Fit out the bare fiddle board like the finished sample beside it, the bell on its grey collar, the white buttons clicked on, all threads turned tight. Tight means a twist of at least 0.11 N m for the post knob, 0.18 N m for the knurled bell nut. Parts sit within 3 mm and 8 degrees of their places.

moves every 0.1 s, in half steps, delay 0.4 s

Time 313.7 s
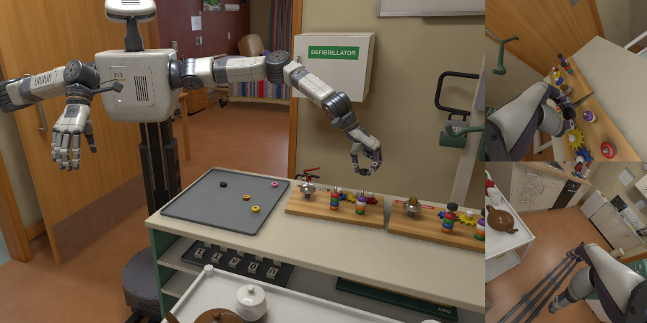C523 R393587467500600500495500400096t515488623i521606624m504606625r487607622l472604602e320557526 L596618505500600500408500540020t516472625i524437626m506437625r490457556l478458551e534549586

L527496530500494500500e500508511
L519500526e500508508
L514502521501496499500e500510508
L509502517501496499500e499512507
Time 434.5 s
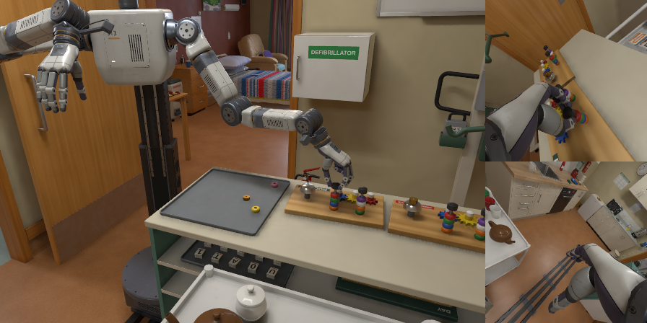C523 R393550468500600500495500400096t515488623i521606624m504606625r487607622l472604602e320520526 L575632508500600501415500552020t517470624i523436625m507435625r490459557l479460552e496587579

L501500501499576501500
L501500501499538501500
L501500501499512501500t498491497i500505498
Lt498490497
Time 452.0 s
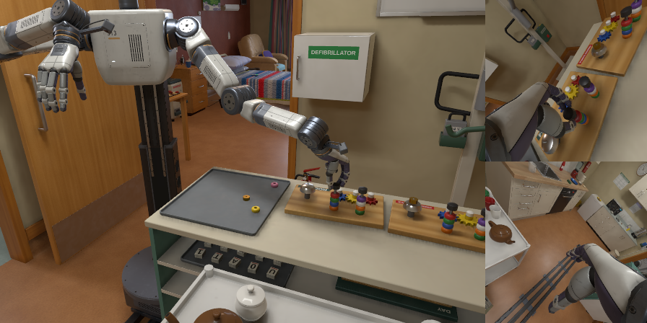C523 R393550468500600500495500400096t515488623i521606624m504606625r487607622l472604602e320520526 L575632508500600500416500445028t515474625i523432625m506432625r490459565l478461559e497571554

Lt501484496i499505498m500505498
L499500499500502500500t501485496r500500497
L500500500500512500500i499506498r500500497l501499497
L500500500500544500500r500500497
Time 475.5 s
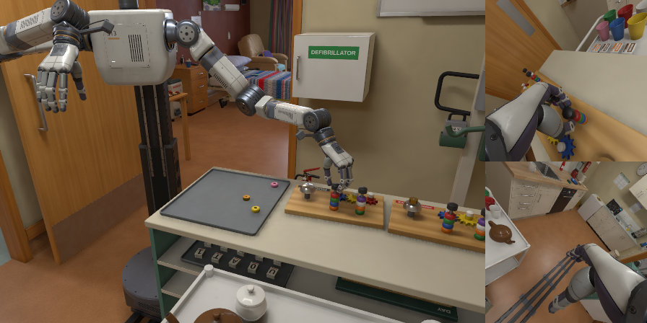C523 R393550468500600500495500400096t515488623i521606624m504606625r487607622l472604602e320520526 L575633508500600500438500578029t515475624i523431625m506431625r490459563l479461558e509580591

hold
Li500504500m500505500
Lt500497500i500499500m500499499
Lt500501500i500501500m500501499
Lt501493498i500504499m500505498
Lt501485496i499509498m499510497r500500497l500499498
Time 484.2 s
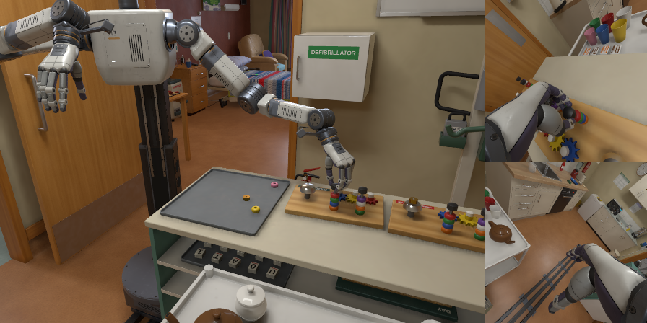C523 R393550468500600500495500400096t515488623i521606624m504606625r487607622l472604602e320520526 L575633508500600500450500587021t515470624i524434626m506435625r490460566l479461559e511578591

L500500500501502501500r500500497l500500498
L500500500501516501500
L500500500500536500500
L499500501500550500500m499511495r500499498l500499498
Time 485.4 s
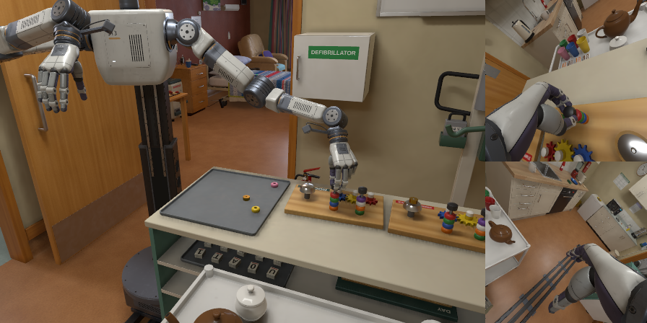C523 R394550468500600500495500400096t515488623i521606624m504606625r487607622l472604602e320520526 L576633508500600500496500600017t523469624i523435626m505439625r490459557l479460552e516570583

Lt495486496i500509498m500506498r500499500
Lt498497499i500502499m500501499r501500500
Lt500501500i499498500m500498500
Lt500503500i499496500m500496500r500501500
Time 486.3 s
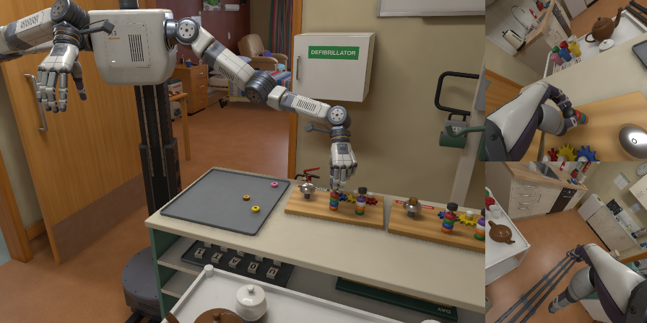C523 R393550468500600500495500400096t515488623i521606624m504606625r487607622l472604602e320520526 L575633508499600500505500600022t524471624i523433626m505435625r490459557l478458551e517567580

Lt498500500r500500502
L500498500r500500502l501501503
L500496500t499500500r500500502
L500486500r500500502
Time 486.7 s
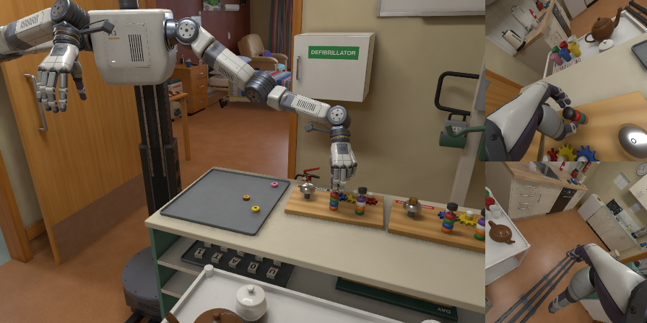C523 R393550468500600500495500400096t515488623i521606624m504606625r487607622l472604602e320520526 L575633508499600500505500600039t517480624i523426626m506426625r490460562l478460555e517567580

L499458501r500500502l500500501
L487436505499502499500
L455440519500506500500
L423462533500508500500
L402498540500510500500
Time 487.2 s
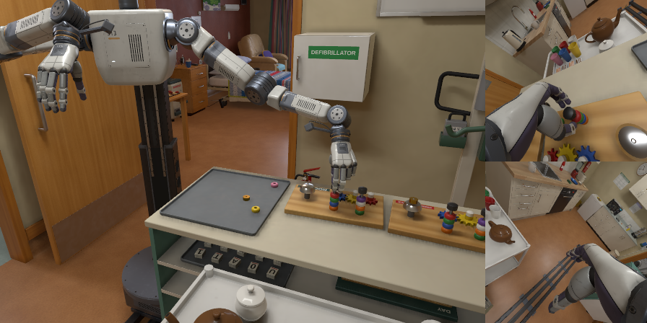C523 R393550468500600500495500400096t515488623i521606624m504606625r487607622l472604602e320520526 L575632508499600500505500600039t515480624i524426626m506426625r490460564l479461559e518567581

L395526542500512500500
L393540542500514503500
L395540542500514503500
L395538542500512503500
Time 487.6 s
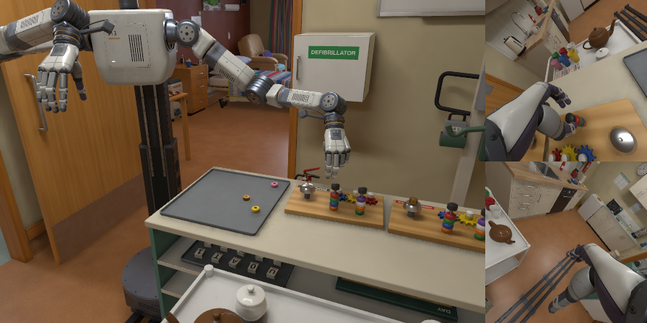C523 R393550468500600500495500400096t515488623i521606624m504606625r487607622l472604602e320520526 L567621511500600500508500600039t515480624i524426626m506426625r490460566l479461559e517572594

L395538542500512500500
L395538542500512500500e443530559
L395538542501512501500e441526555
L397538541500512503500
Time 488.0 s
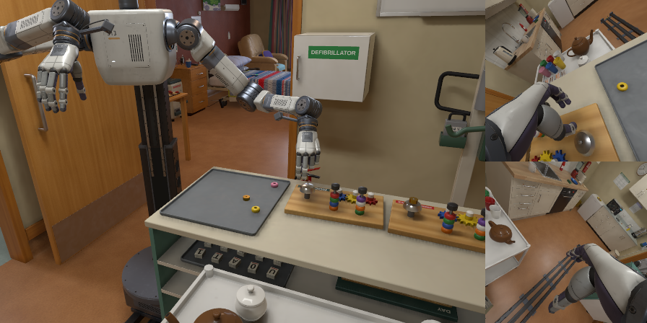C523 R393550468500600500495500400096t515488623i521606624m504606625r487607622l472604602e320520526 L546627520500600500517500599039t515480624i524426626m506426625r490460566l479461559e508582610

L398540539500512503500
L401544539500512500500
L415550533500512500500
L447558522
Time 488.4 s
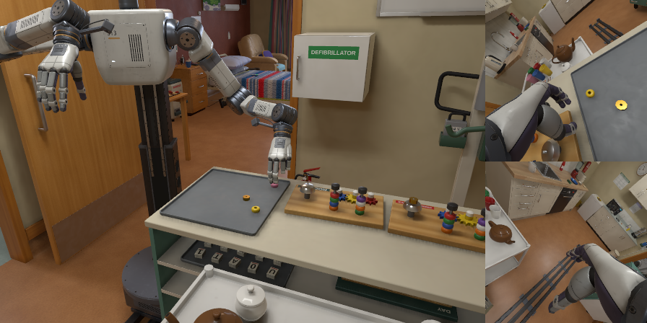C523 R393550468500600500495500400096t515488623i521606624m504606625r487607622l472604602e320520526 L524634528500600500525500597039t515480624i524426626m506426625r490460566l479461559e496588623

L478556509
L494538503
hold
L501502499
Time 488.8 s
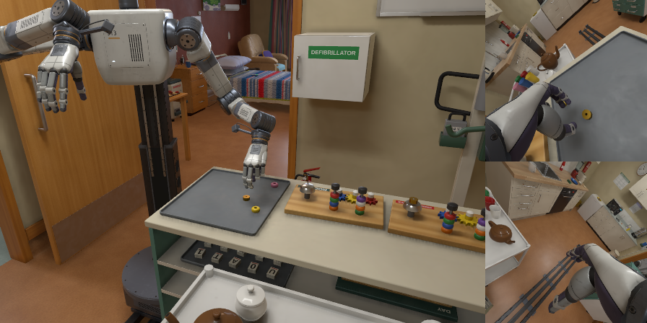C523 R393550468500600500495500400096t515488623i521606624m504606625r487607622l472604602e320520526 L505643536500600500533500594039t515480624i524426626m506426625r490460566l479461559e486590633

hold
hold
hold
hold
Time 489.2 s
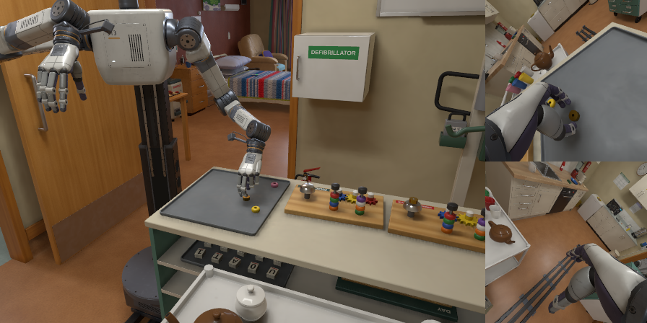C523 R393550467500600500495500400096t515488623i521606624m504606625r487607622l472604602e320520526 L502651537500600500534500594039t515480624i524426626m506426625r490460566l479461559e483591633

hold
hold
hold
hold
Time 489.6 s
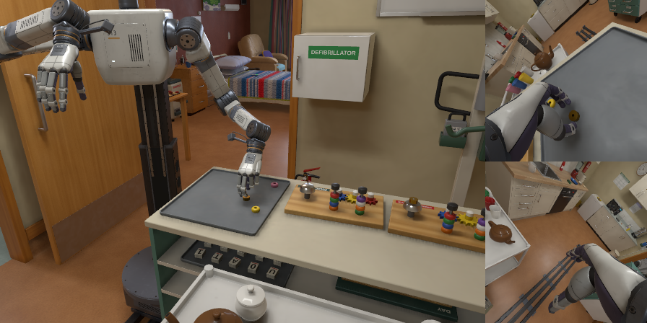C523 R393550468500600500495500400096t515488623i521606624m504606625r487607622l472604602e320520526 L502651537500600500534500594039t515480624i524426626m506426625r490460566l479461559e483592633

L503512500
L504524501
L501530501e491508492
L500526500e488508492
L499518499
hold
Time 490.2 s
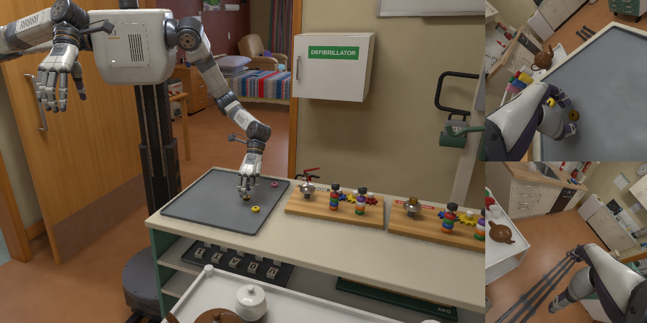C523 R393550468500600500495500400096t515488623i521606624m504606625r487607622l472604602e320520526 L502653537500600500534500594039t515480624i524426626m506426625r490460566l479461559e483592633

L499504501
hold
hold
Lt500488500i500513499m500511500
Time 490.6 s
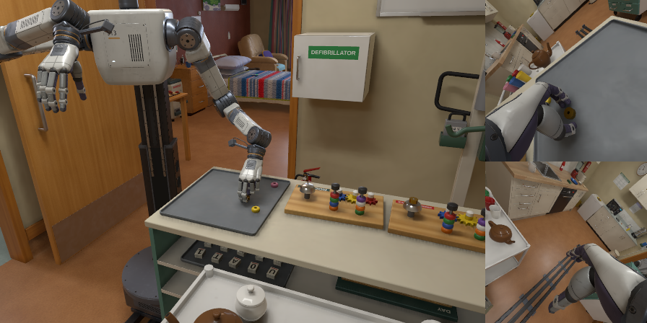C523 R393550468500600500495500400096t515488623i521606624m504606625r487607622l472604602e320520526 L502657537500600500534500594039t515480624i524426626m506426625r490460566l479461559e481593632

hold
Lt500488500i500512500m500512500
Lt500495500m500505500
L501502499t500498499i500500499m500500499
Lt500494498i499502499m500502499r500500499l500499499
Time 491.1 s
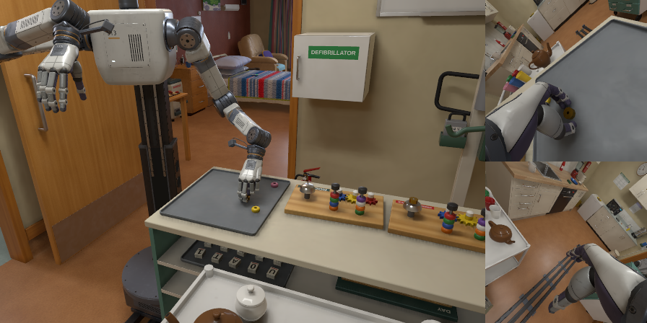C523 R393550468500600500495500400096t515488623i521606624m504606625r487607622l472604602e320520526 L502657537500600500534500594029t515476625i524432626m506431625r490460566l479461559e481593632

Lt501489497i499504498m500504498r500500497l501500497
hold
L503484500t501488497i499506498m499506498r500500497l501499497
L508454497r500500497l501500497
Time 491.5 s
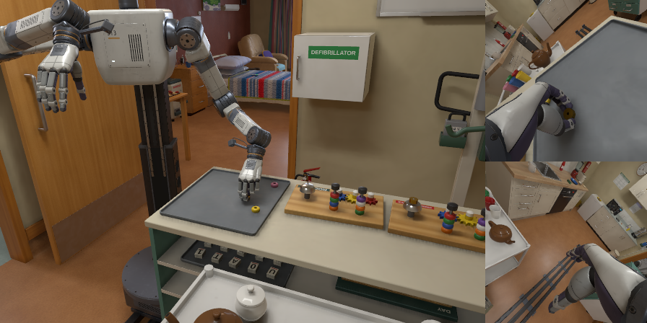C523 R393550468500600500495500400096t515488623i521606624m504606625r487607622l472604602e320520526 L502657537500600500534500594020t515472625i524438625m506436625r490460566l479461559e481593632

L524436495500492500500
L542442493500476500500r500500497l500500498
L559456492500464500500
L569464490500460500500r499499497l500499498
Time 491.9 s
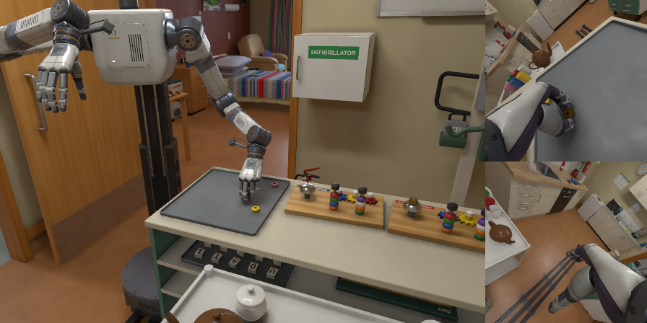C523 R393550468500600500495500400096t515488623i521606624m504606625r487607622l472604602e320520526 L502655537500600500534500594018t515470624i524438625m506437625r490460562l479461556e482593632

L576468489500460500500e501508479
L577470487500460500500
L576472489500460500500t500489497r500499498l500499499
L576470489501460499500
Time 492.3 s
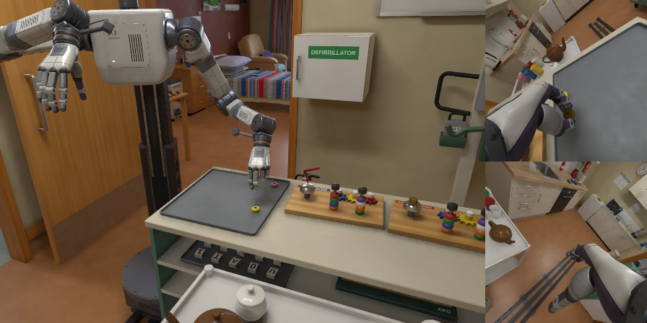C523 R393550468500600500495500400096t515488623i521606624m504606625r487607622l472604602e320520526 L512644536500600500517500599018t515470624i524438625m506437625r491460559l479460554e484591633

L575470490501460499500
L575470490500460500500
L575470487500460500500r500498499l500499499
L575470487501460499500
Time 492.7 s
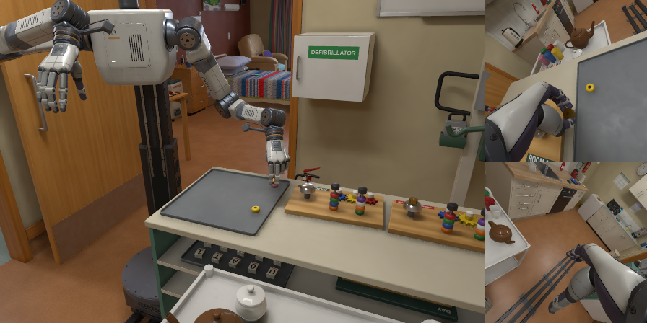C523 R393550467500600500495500400096t515488623i521606624m504606625r487607622l472604602e320520526 L527638534499600500489500599018t515470624i524438625m506437625r490459557l479459552e485593628

L573474489501460499500
L566482490501460499500e505506453
L551502492499468499500
L530532495
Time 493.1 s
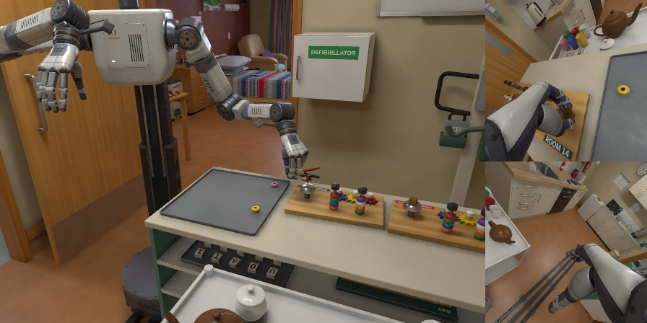C523 R393550468500600500495500400096t515488623i521606624m504606625r487607622l472604602e320520526 L543632531499600500461499592018t515470624i524438625m506437625r490457556l478458551e488593621

L515542498501496499500
L506528500
L501510499
hold
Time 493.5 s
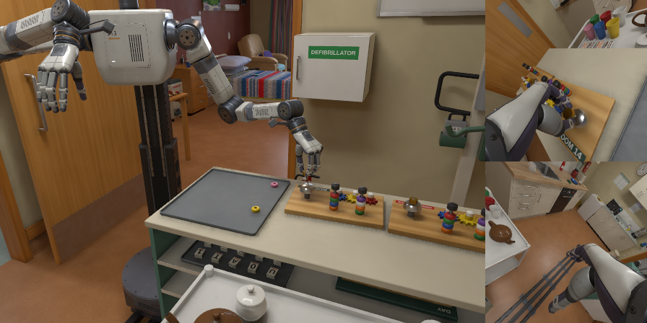C523 R393550468500600500495500400096t515488623i521606624m504606625r487607622l472604602e320520526 L555630530499600499440500580018t515470624i524438625m506437625r490457556l478458551e489594612

L499502501
hold
hold
hold
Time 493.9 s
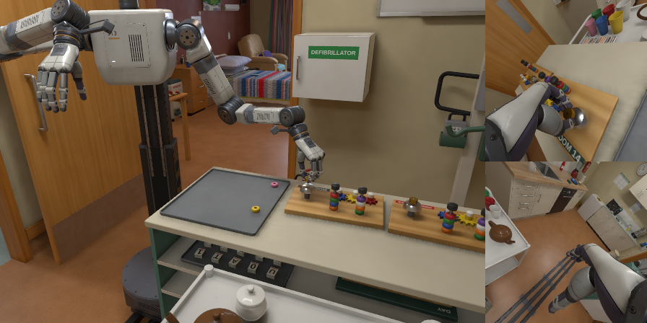C523 R393550468500600500495500400096t515488623i521606624m504606625r487607622l472604602e320520526 L556635529500600500440500580018t515470624i524438625m506437625r490457556l478458551e489595610

L500502500
L499504499
L499506499
L500504500
L500506500
L500506500
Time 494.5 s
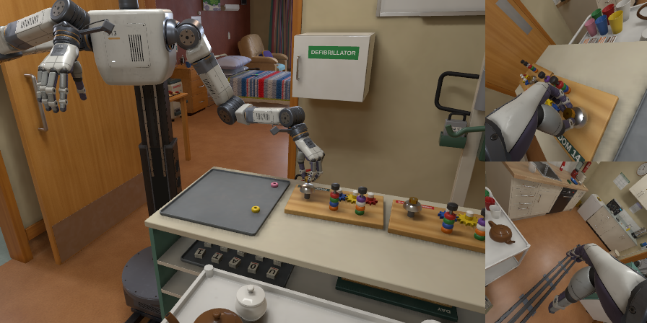C523 R393550468500600500495500400096t515488623i521606624m504606625r487607622l472604602e320520526 L556636530500600500440500580018t515470624i524438625m506437625r490457556l478458551e489595611

L500506500
L500504500
hold
hold
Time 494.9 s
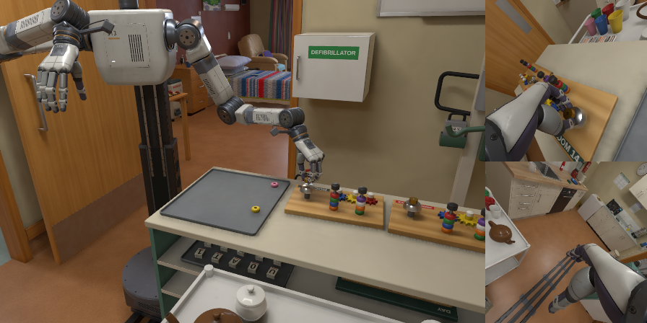C523 R393550468500600500495500400096t515488623i521606624m504606625r487607622l472604602e320520526 L556637529500600500440500580018t515470624i524438625m506437625r490457556l478458551e489595610

L500500500
hold
hold
L500502500t501488496i499506498m500507497
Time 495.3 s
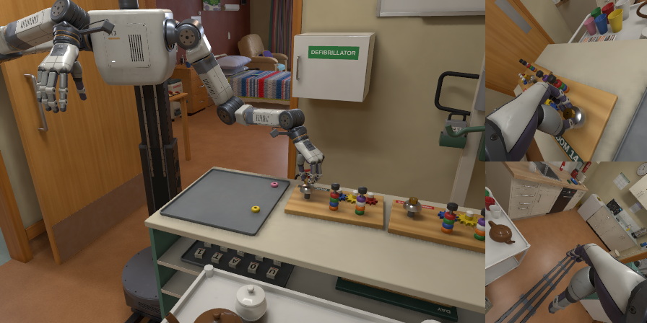C523 R393550468500600500495500400096t515488623i521606624m504606625r487607622l472604602e320520526 L556638529500600500440500580018t515470624i524438625m506437625r490457556l478458551e488595610

L500506500
L500506500
L500504500500508500500
L500502500500544500500
L500502503500586500500e576452527
L500502503499608501500
L501502501499614501500e585440476
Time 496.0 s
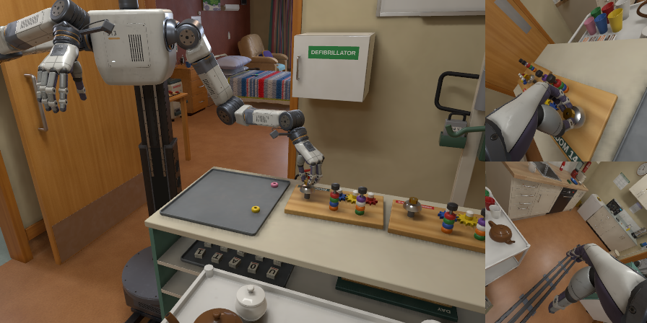C523 R393550468500600500495500400096t515488623i521606624m504606625r487607622l472604602e320520526 L556639529500600500440500580018t515470624i523438625m506437625r490457556l478458551e488595610

L503502500499614501500
L501502499499614501500
L501502499500612500500
L501502499500604500500t499487497m500505498
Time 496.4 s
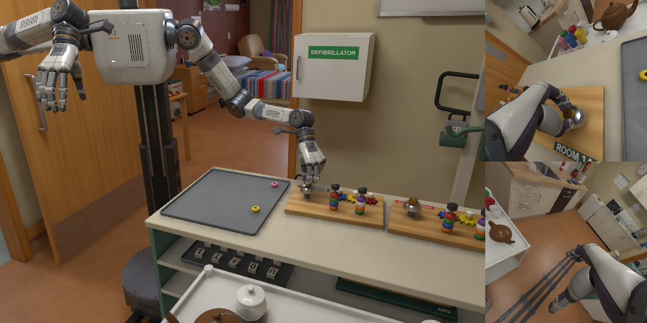C523 R393550468500600500495500400096t515488623i521606624m504606625r487607622l472604602e320520526 L556639529500600501484499599017t515470624i523438625m506437625r490457556l478458551e501587614

L503500500499570501500
L503500500500534503500
L501500499
Lt497488496i499507498
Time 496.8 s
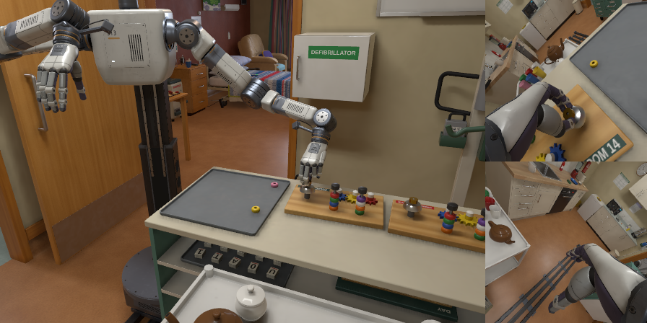C523 R393550468500600500495500400096t515488623i521606624m504606625r487607622l472604602e320520526 L556639529500600500559500581017t516471624i523439625m506438624r490457556l478458551e515575599

hold
L501502499500496500500t499493498i499504499m500504499
L500502497500492500500t501499500i500501500m500501500
L500502497501474499500t501502500i500498500m500499500
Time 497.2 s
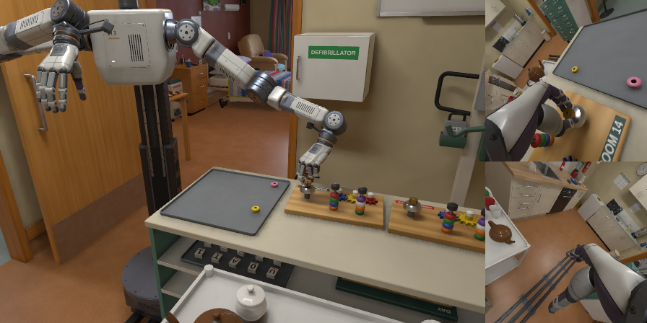C523 R393550468500600500495500400096t515488623i521606624m504606625r487607622l472604602e320520526 L557639530499600500582501558017t516470624i524438625m506437625r490457556l478458551e519568587

L500502497501438499500t501504500i500496500m500497500
L499502501500406500500
L499500504500394500500e443564605
L499498504500390500500i500499500m500499500r500502502l500501502
